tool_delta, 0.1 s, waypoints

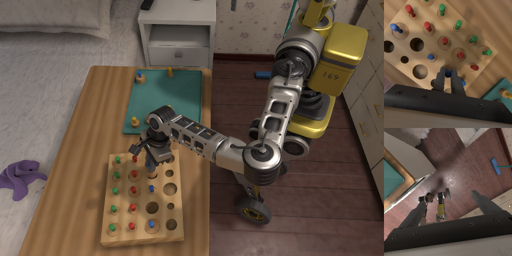R 200 673 1188, 0 100 0, 46 0 89, 110. L -139 807 447, -26 95 -17, -53 0 85, 14. Base. Camera 923, -1 80 60, 100 1 0

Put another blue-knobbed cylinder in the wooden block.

L495501514500500500486 B500500500
